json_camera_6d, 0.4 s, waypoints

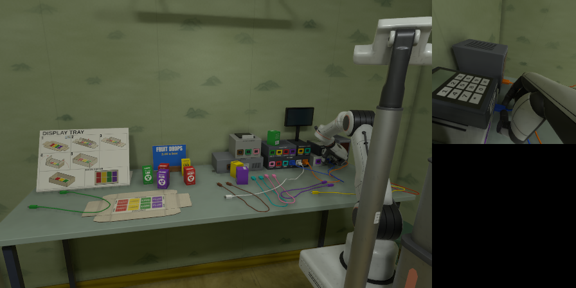R 695 119 1609, -7 74 67, 99 0 10, 1, tips 22 49 154, 26 79 158, 9 64 89, -14 62 79, -32 60 72. Base. Camera 1391, 1 -96 -27
{"arm": {"position": [0.695, 0.119, 1.609], "rotation": [-0.075, -0.676, 0.733, 0.995, 0.001, 0.102], "gripper": 0.001, "thumb": [0.022, 0.049, 0.154], "index": [0.026, 0.079, 0.158], "middle": [0.009, 0.064, 0.089], "ring": [-0.014, 0.062, 0.079], "little": [-0.032, 0.060, 0.072]}, "base": [0.000, 0.000, 0.000]}

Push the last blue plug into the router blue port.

{"arm": {"position": [0.694, 0.119, 1.608], "rotation": [-0.081, -0.676, 0.732, 0.994, -0.001, 0.109], "gripper": 0.000, "thumb": [0.028, 0.076, 0.141], "index": [0.032, 0.053, 0.140], "middle": [0.009, 0.064, 0.088], "ring": [-0.015, 0.062, 0.079], "little": [-0.031, 0.060, 0.072]}, "base": [0.000, 0.000, 0.001]}
